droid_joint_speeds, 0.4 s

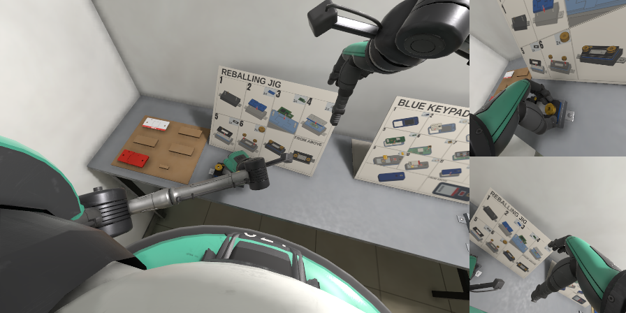R joints 76 48 -68 128 -127 95 -108, 419 -101 391, 0 0 -100, 100 0 0, 96, tips 15 -12 123, 21 106 124, 4 106 125, -13 107 122, -28 104 102. L joints 17 20 -60 98 -13 -94 96, 380 74 57, 1 0 -100, -79 -62 -1, 33, tips 15 -23 124, 24 -71 125, 6 -71 125, -10 -40 66, -21 -39 59. Torso joints 440. Base. Camera 67 17 665, 51 13 -85, 25 -97 0

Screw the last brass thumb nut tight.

[0.00, 0.00, 0.00, 0.00, 0.00, 0.00, 0.00, 0.00, 0.000, 0.000, 0.000, 0.000, 0.000, 0.000, 0.000, 0.000, 0.000, 0.000, 0.000, 0.000, 0.000, 0.000, 0.000, 0.03, -0.27, 0.11, -0.26, -0.04, -0.34, 0.43, 0.66, 0.000, 0.000, 0.000, 0.000, 0.000, 0.000, 0.000, 0.000, 0.000, 0.000, 0.000, 0.000, 0.000, 0.000, 0.000, 0.001, 0.000, 0.000, 0.000]
